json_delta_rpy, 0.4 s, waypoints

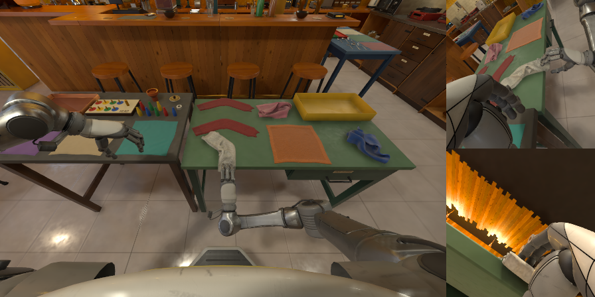R 510 -9 780, 97 0 -24, 24 0 97, 58, tips 13 15 134, 25 90 135, 7 91 135, -11 88 132. L 461 343 1000, 0 0 -100, -50 87 0, 69, tips 12 -8 134, 25 -94 135, 7 -93 135, -11 -94 131. Base. Head 0 50. Camera 131 2 1415, 64 0 -77, 0 -100 0

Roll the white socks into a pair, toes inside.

{"right": {"position": {"x": 0.9, "y": -0.4, "z": 3.9}, "rotation": {"roll": 0.2, "pitch": -6.5, "yaw": 0.0}, "grip": 0.45, "thumb": {"thumb_x": 1.2, "thumb_y": 5.2, "thumb_z": 0.2}, "index": {"index_x": 0.0, "index_y": -7.7, "index_z": 0.0}, "middle": {"middle_x": 0.0, "middle_y": -8.0, "middle_z": 0.1}, "ring": {"ring_x": 0.0, "ring_y": -7.0, "ring_z": -1.0}}, "left": {"position": {"x": -0.2, "y": -0.1, "z": 0.3}, "thumb": {"thumb_x": -0.2, "thumb_y": 0.4, "thumb_z": -0.1}, "index": {"index_x": 0.0, "index_y": -0.4, "index_z": 0.0}, "middle": {"middle_x": 0.0, "middle_y": 0.1, "middle_z": 0.0}, "ring": {"ring_x": 0.1, "ring_y": -0.4, "ring_z": -0.1}}, "base": {"forward": -0.1, "left": 0.0, "turn_left": 0.0}}
